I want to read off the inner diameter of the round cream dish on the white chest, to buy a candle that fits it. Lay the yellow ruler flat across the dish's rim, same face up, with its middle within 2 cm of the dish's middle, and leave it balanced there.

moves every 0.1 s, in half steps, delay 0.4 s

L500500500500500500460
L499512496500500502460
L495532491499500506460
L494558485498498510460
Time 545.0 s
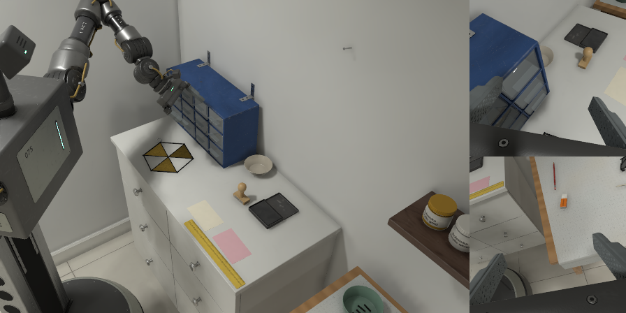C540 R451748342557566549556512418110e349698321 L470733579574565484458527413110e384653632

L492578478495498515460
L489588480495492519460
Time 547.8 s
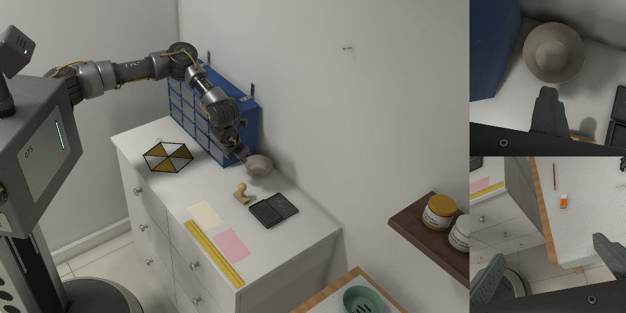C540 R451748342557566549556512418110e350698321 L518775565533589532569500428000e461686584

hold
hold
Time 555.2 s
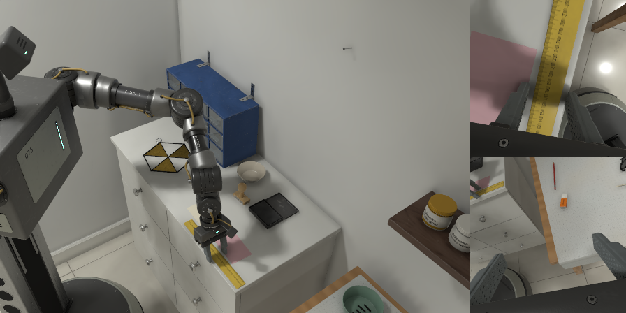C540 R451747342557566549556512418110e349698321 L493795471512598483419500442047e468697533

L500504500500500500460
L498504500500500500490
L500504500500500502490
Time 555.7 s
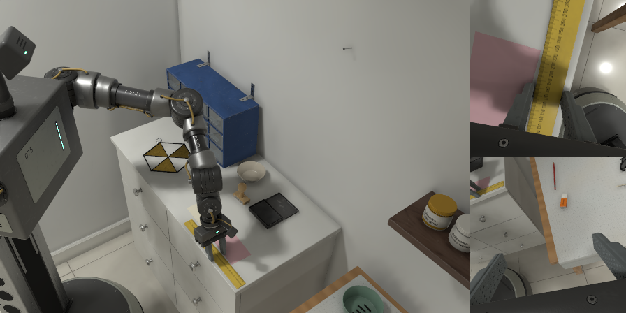C540 R451748342557566549556512418110e349698321 L493795471513598483419501442033e468697533

hold
hold
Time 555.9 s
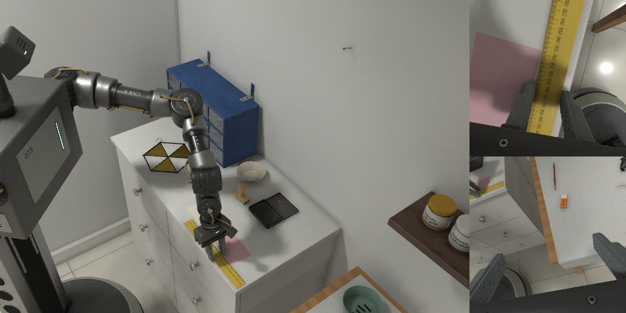C540 R451748342557566549556512418110e349698321 L493795471512598483419500442033e468697533

hold
L499486504
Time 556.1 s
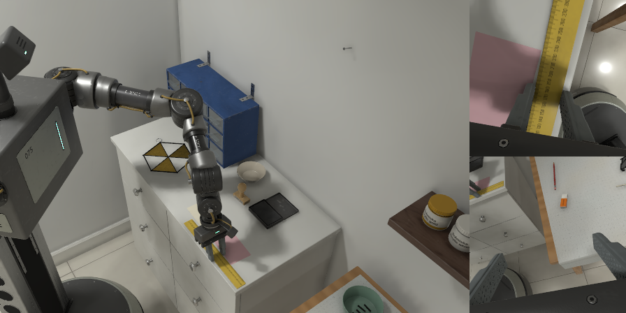C540 R451748342557566549556512418110e349698321 L493795471512598483419500442033e468697533

L503464509500498500500
L508442522500494500500
L514432539500490500500
L520428562500484500500
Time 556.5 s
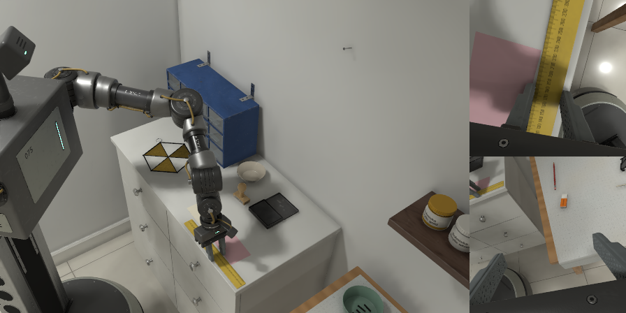C540 R451748342557566549556512418110e349698321 L493795471512598483419500442033e468696534

L525434577500478500500
L531442591500472502500e495452574
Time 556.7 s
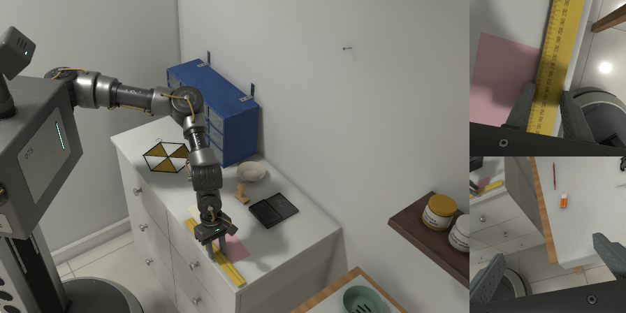C540 R451748342557566549556512418110e349698321 L494791472512598483419500441033e469692537

L534450597500470502500
L534460599500470500500
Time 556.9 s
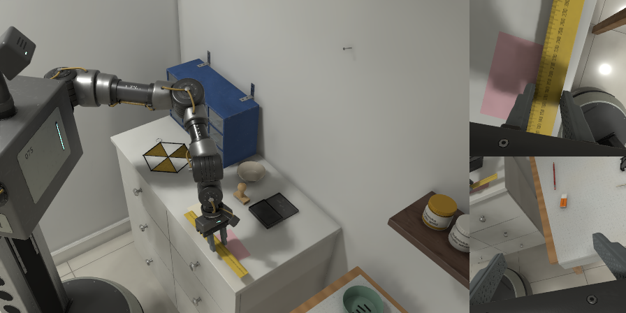C540 R451748342557566549556512418110e349698321 L495783477513598484422500437033e469687543

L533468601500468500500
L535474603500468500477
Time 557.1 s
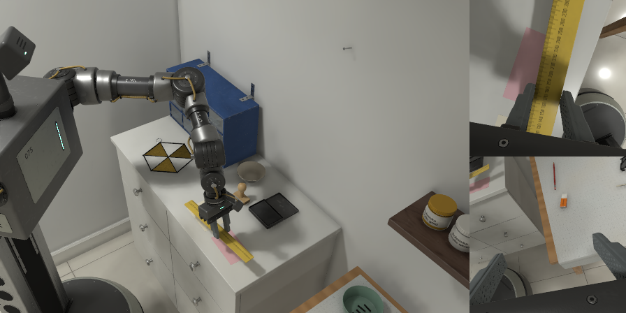C540 R451748342557566549556512418110e349698321 L498776486515598485428500430033e469682551

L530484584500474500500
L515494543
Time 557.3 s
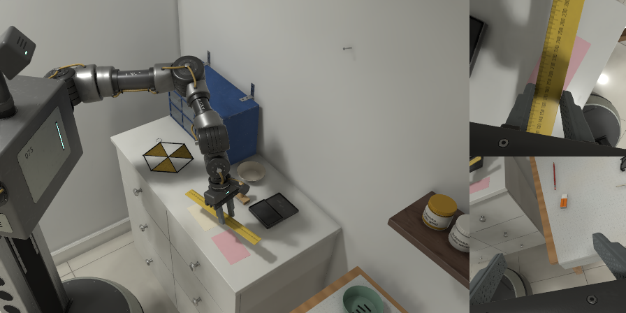C540 R451748342557566549556512418110e349698321 L502771497516598486437500423033e468679560

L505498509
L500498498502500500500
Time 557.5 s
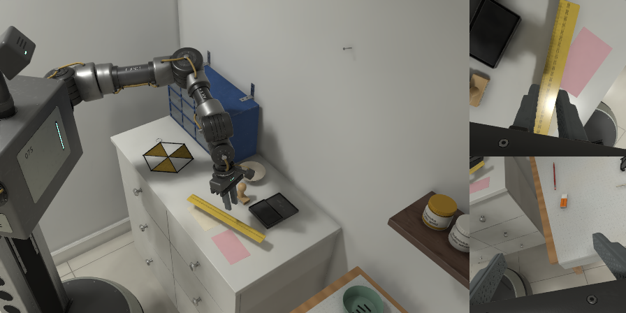C540 R451748342557566549556512418110e349698321 L506768507517598488446499416023e466677567

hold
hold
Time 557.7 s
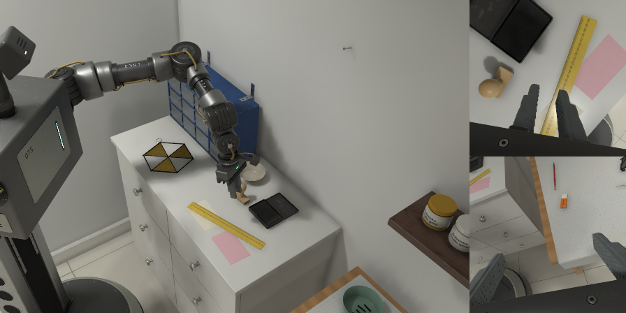C540 R451747343557566549556512418110e349698321 L509767516518598489454499411016e465677571

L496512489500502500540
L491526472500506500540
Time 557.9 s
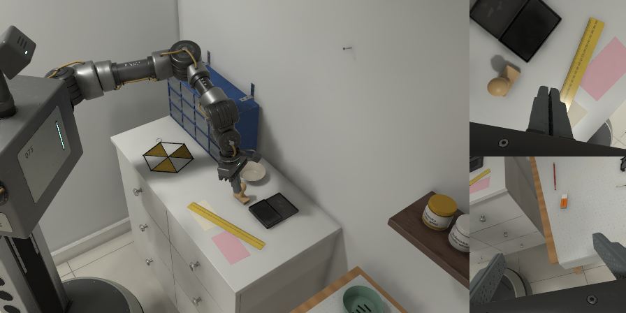C540 R451748342557566549556512418110e349698321 L509766516518598490454499411000e465677571

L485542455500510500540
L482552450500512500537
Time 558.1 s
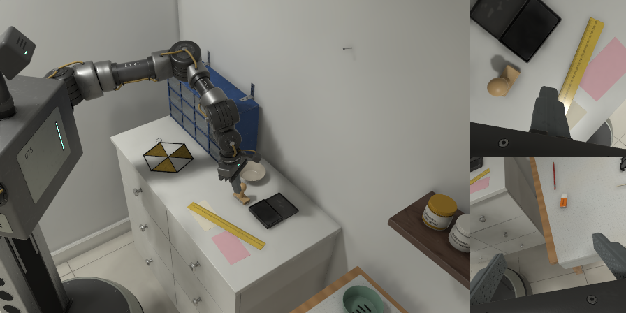C540 R451748342557566549556512418110e349698321 L509766516518598490454500411000e465677570

L484562453500512500500
L486568461500512500500
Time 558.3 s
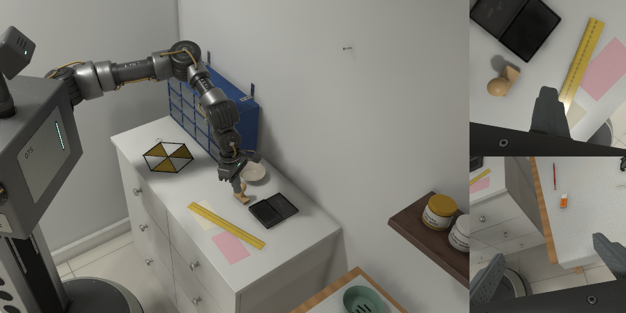C540 R451747343557566549556512418110e349698321 L508768514518598490453500412002e466679568

L490570474500508498500
L493566485498506498500
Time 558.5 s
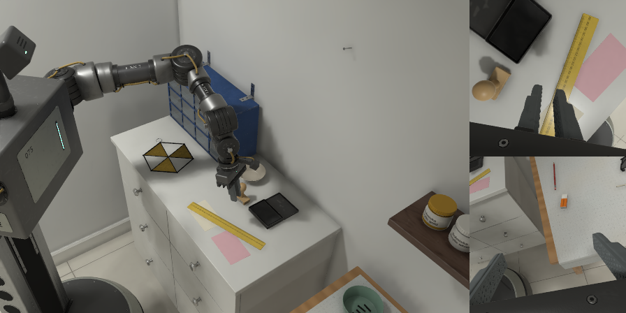C540 R451748342557566549556512418110e349698321 L506773509517598489449500414031e467682564

L497554493
L498540498
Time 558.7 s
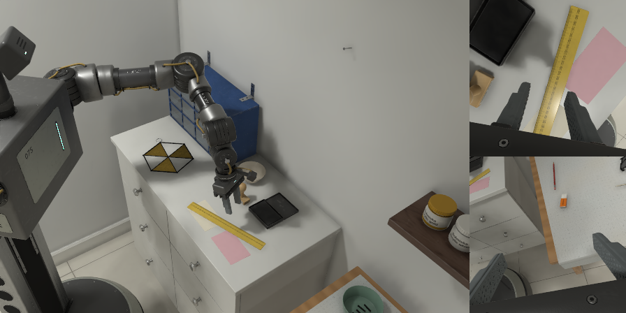C540 R451748342557566549556512418110e349698321 L505780504517598489445500416046e468687560

L498526500
L500516500
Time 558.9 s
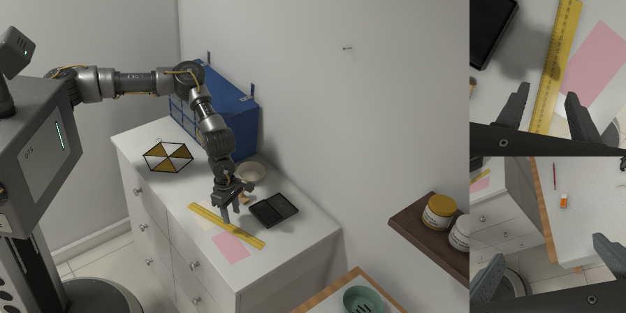C540 R451748342557566549556512418110e349698321 L504787502517598489443500418046e468692558

hold
hold
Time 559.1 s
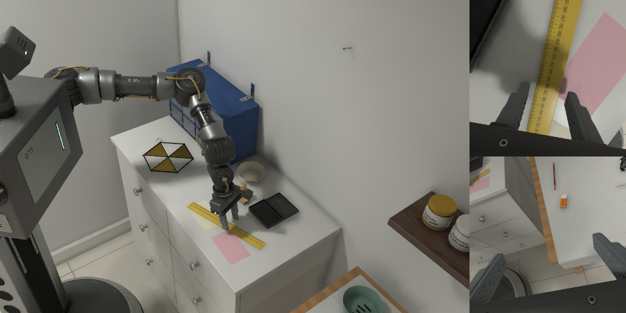C540 R451748342557566549556512418110e349698321 L504793501517598488442500418046e468695557

hold
L500502500502500500460
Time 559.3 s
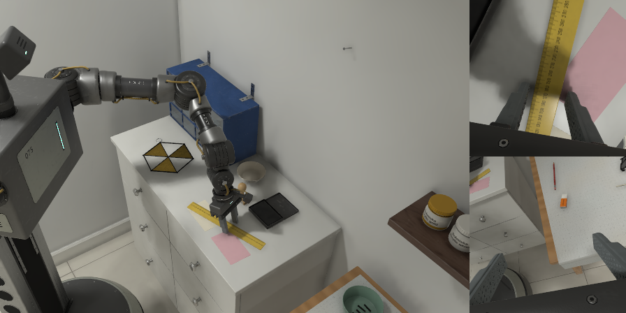C540 R451748342557566549556512418110e349698321 L503795501517598488442500418046e468697557

L500502500502500500460
L500502502500500500460
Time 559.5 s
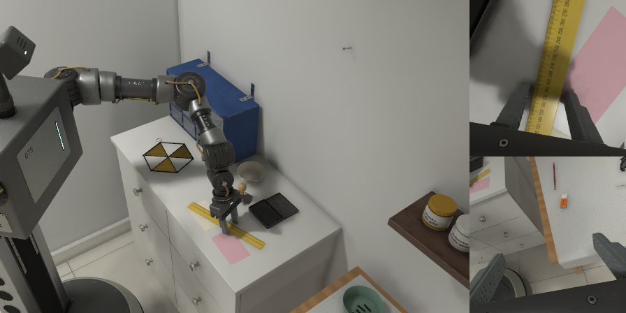C540 R451748342557566549556512418110e349698321 L503795501517598487442500418046e468697557

hold
L502504502500498500466
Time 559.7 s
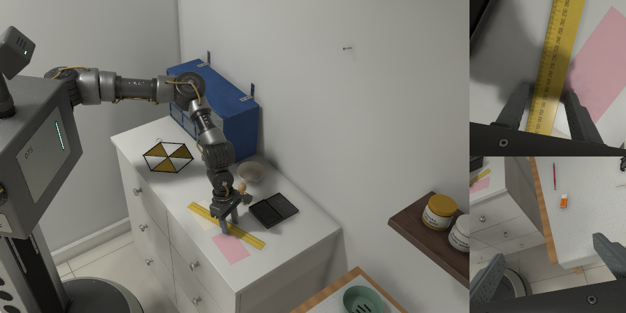C540 R451748342557566549556512418110e349698321 L503795501517598488442500418046e468697557

hold
hold
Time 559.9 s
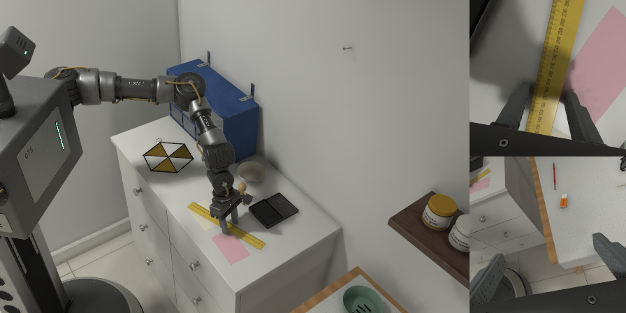C540 R451748342557566549556512418110e349698321 L503795501517598488442500418034e468697557

hold
hold
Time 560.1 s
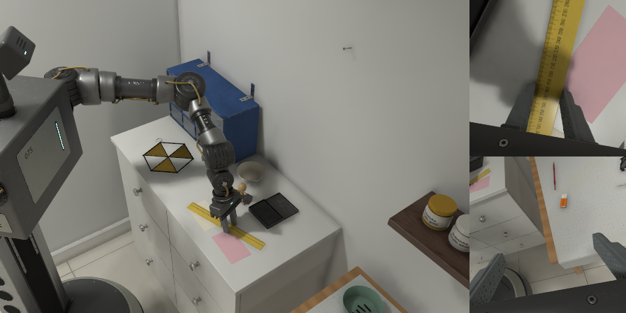C540 R451748342557566549556512418110e349698321 L503795501517598488443500418033e468697557

hold
L502488502
L501470504
L503448509
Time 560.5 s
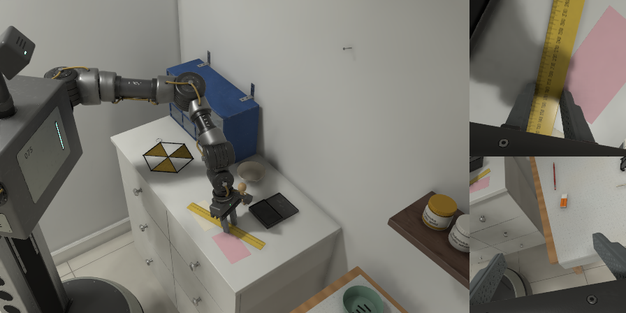C540 R451748342557566549556512418110e349698321 L503795501517598488443500418033e468697557

L504436515500498500500
Re500500500 L509426528500490500500e498446526
L517424545500484500500e492442535
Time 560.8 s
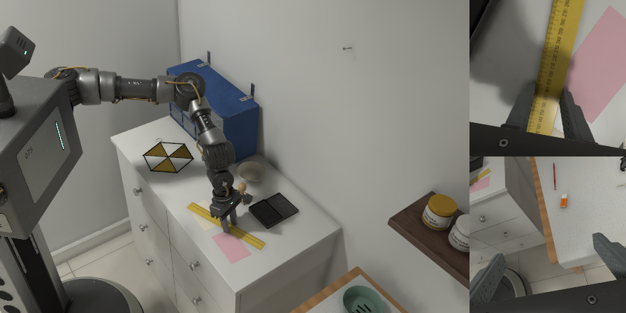C540 R451748342557566549556512418110e349698321 L504794501517598488443500418033e468695558

Re500500500 L522430561500480502500
L524442573502478502500
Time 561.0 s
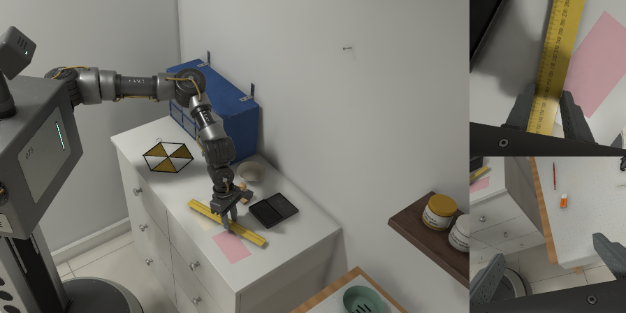C540 R451748342557566549556512418110e349698321 L504788502517598488443500418033e468690560

L531454580500476500500
L530472588500476500500
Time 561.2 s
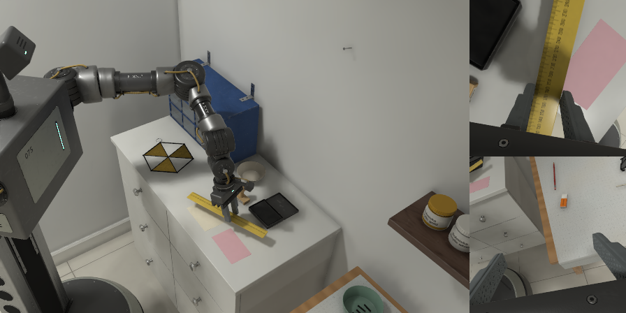C540 R451748342557566549556512418110e349699321 L505780506518598489447500415033e467684564

L534482589500476500500
L533492591500480500500
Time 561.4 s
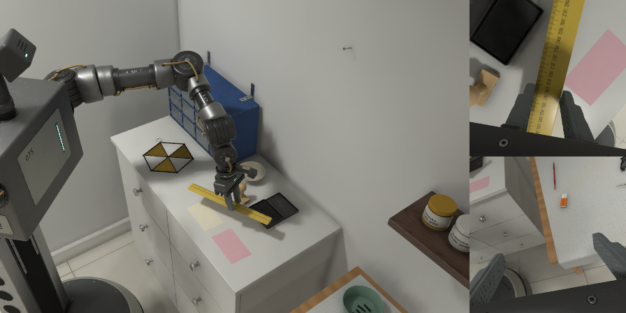C540 R451747342557566549556512418110e349698321 L508773512518598490454500411033e466679569

L533504593500486500500
L532514589502490500500
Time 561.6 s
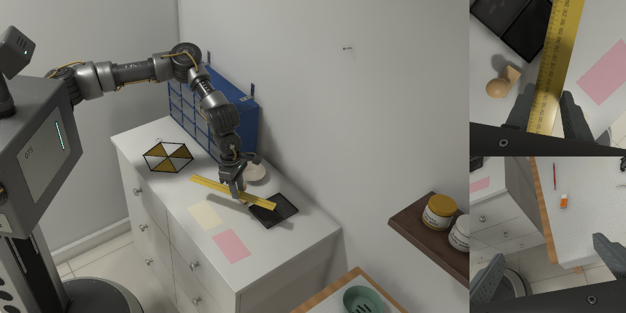C540 R451748342557566549556512418110e349698321 L511769521519598492462500408033e464678575

L527522580
L524528571
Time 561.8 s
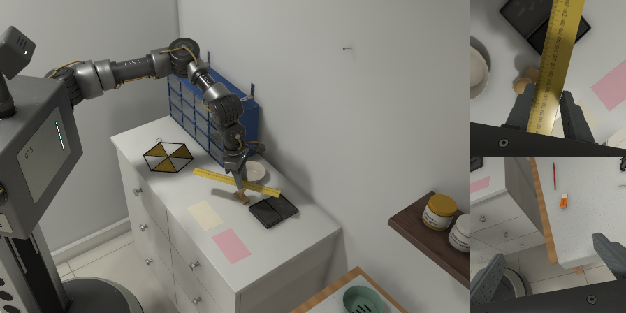C540 R451748342557566549556512418110e349698321 L514767531520598493470499405033e462678579

L519532556
L517532545
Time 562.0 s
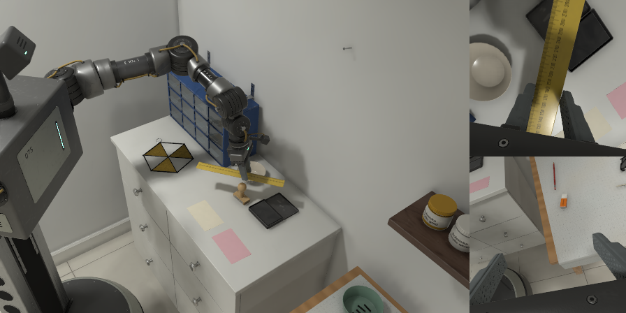C540 R451748342557566549556512418110e349698321 L518768541520598494474499403033e461679583

L512528535
L508524524
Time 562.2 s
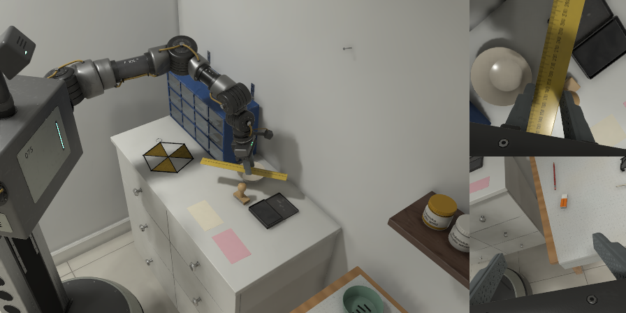C540 R451748342557566549556512418110e349698321 L521770549520598495475500403033e460681585

L504514513
hold
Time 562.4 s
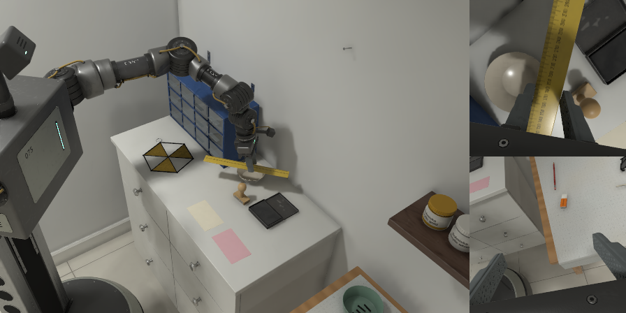C540 R451748342557566549556512418110e349698321 L523774555520598495475500403033e459683586

hold
hold
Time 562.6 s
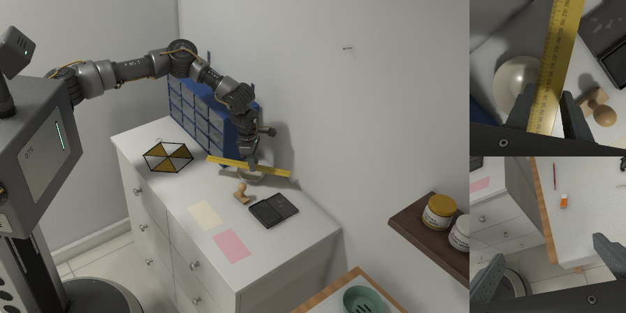C540 R451748342557566549556512418110e349698321 L524777558520598495475500403033e459685586

L503508505
L507516509498500500500
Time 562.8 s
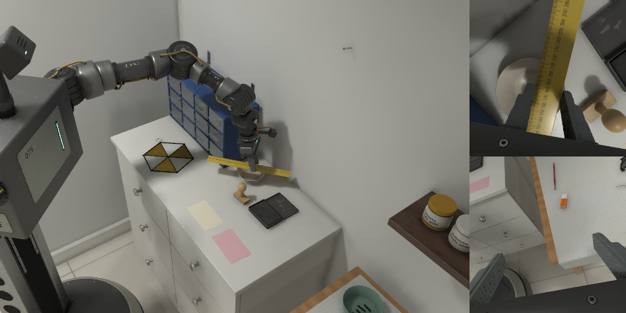C540 R451748342557566549556512418110e349698321 L524778559520598495475500403033e459685586

L507528509
L505532507
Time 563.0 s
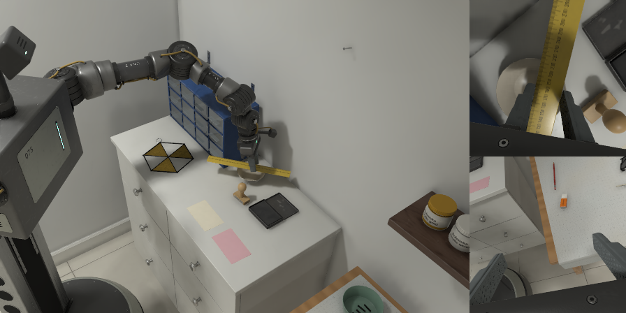C540 R451748342557566549556512418110e349698321 L524778559520598495475500403033e459685586

L501530504500500498500
L500522502
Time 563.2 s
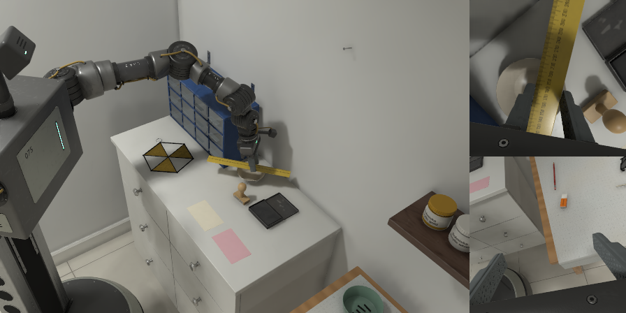C540 R451748342557566549556512418110e349698321 L525779560520598495475500403033e459687586

L500514500
L500508500
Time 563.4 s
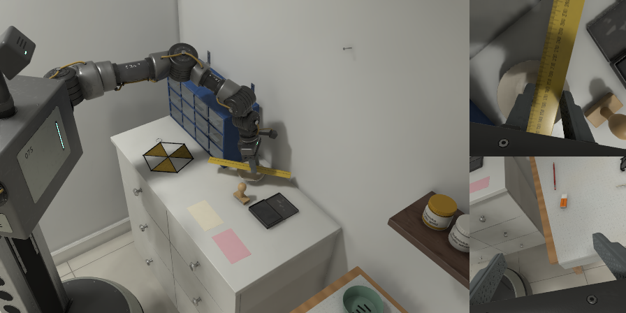C540 R451748342557566549556512418110e349698321 L526782561520598494475499403033e460689585

hold
hold
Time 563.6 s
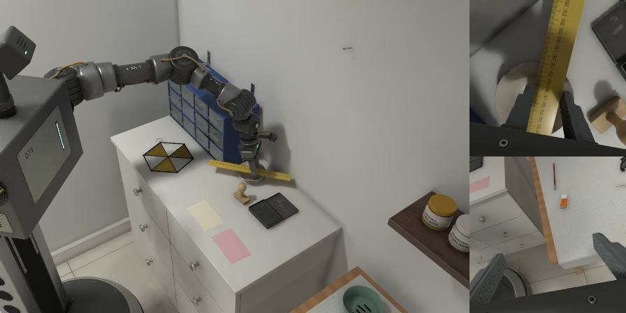C540 R451748342557566549556512418110e349698321 L526785561521598495475500403033e460691585

L500500500500500500511
hold
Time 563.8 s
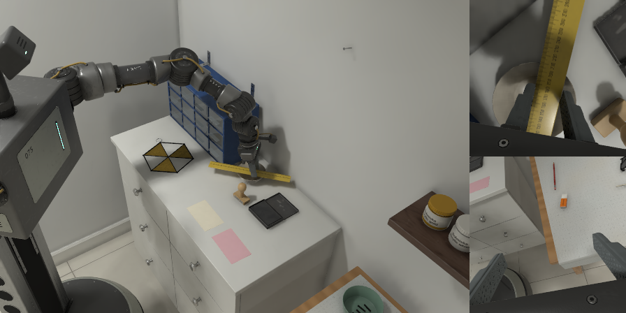C540 R451748342557566549556512418110e349698321 L526787561521598494475500403033e460691585

hold
hold
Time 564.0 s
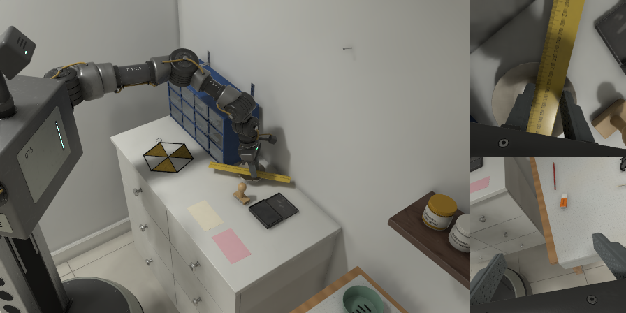C540 R451748342557566549556512418110e349698321 L526787561521598495475500403033e460691585

L500498500
L500488500
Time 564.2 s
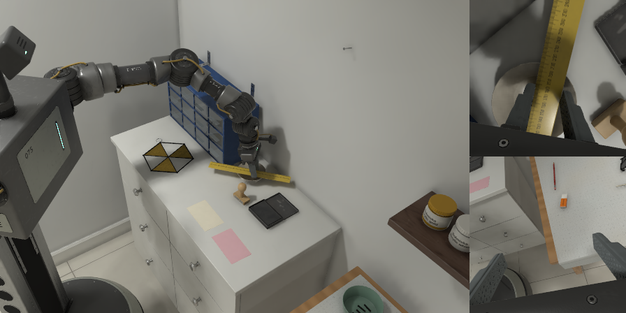C540 R451748342557566549556512418110e349698321 L526787561521598495475500403044e460691585

L498474500
L494454497
L491438490500500500540
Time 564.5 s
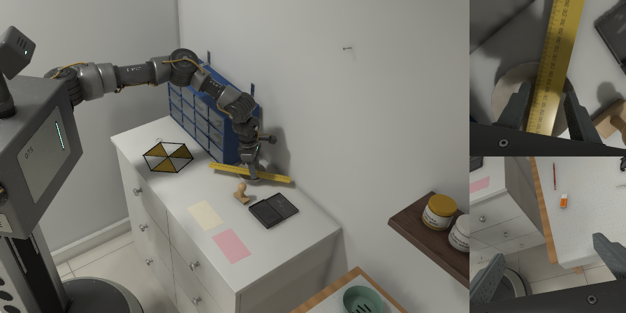C540 R451748342557566549556512418110e349698321 L526787561521598495475500403044e460691585

L481424481500500500540
L471420471500500500540
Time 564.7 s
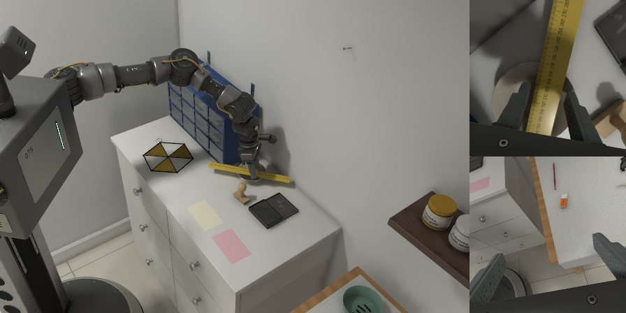C540 R451748342557566549556512418110e349698321 L526785561521598495475500403044e460690586

L459424456500500500540e487448514
L450438447500500502540e491454507
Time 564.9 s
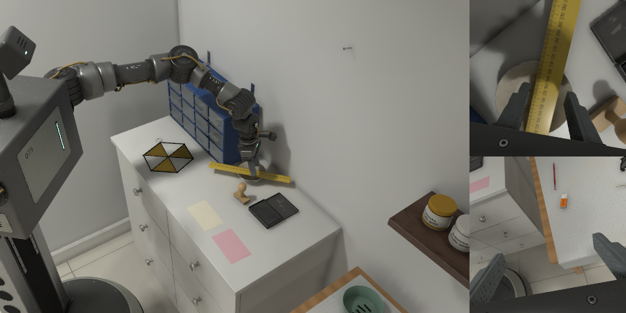C540 R451748342557566549556512418110e349698321 L525780560521598495475500403044e459686587

L448458447
L452472451
